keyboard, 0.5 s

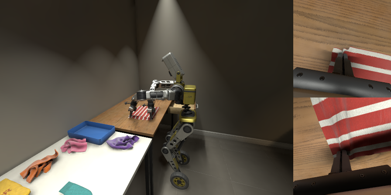R 29 594 1181, 0 100 -1, 30 1 95, 3. L -198 591 1253, -30 95 9, 30 1 95, 2. Base. Camera 1430, -1 29 96, 100 3 0

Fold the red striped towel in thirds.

R> d10 r37 w28 k4 j2 z2 L> d8 r36 w28 k4 q2 j1 x2
